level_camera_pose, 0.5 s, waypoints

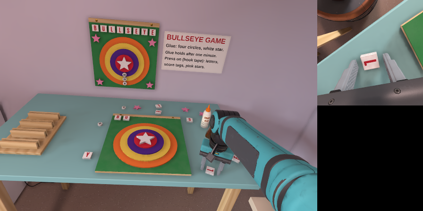R 250 584 515, 0 100 0, -94 0 35, 52. Camera 600, 4 52 86, 100 -8 0
R562646379500600500406500535052

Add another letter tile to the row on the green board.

R562646379501600500406501535012
